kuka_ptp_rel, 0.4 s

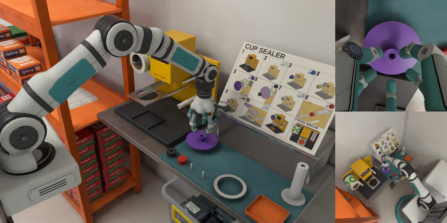R joints 1 52 73 0 54 -149, 721 -9 903, 1 -1 -100, -85 52 -1, 53, tips 0 -35 146, 33 -11 147, 21 28 147, -20 28 147, -33 -11 147. Torso joints 704. Base. Camera 6 -747 1619, 50 68 -53, 81 -59 0

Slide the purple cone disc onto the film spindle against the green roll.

PTP_REL {A1 0.16, A2 1.38, A3 -1.31, A4 0.34, A5 0.70, A6 0.16}
GRIP(54.0)
